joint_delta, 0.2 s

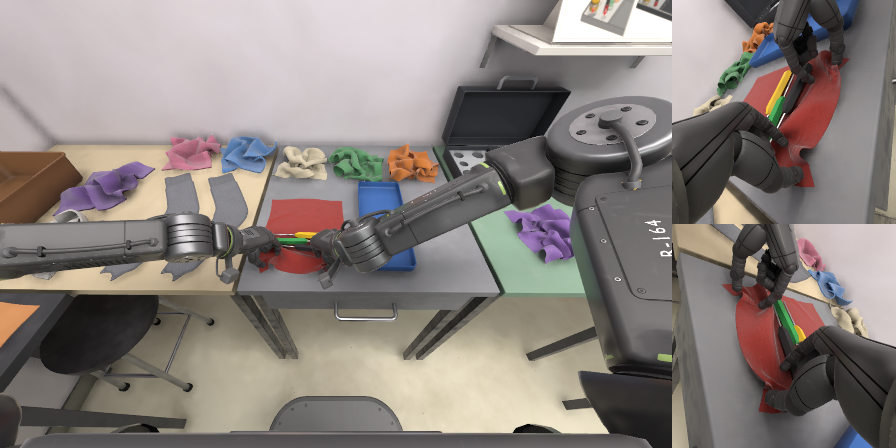R joints 105 21 -125 122 36 -47 91, 429 30 793, 5 4 -100, 78 63 6, 15, tips 12 22 105, 12 63 106, 5 37 62, -8 34 55, -18 33 50. L joints 100 64 -122 129 50 -35 43, 437 159 793, 4 -4 -100, -75 66 -6, 16, tips 13 -21 104, 12 -63 106, 5 -36 62, -8 -34 55, -18 -33 50. Torso joints 601. Base. Head 0 49. Camera 130 1 1268, 66 0 -75, 0 -100 0

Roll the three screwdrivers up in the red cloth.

R494498499496490498502504t499492501i500493499m500500500r500500501l500500500 L489498505498480499516492t500492499i501513498m500500499r500500501l500500500 B500500500
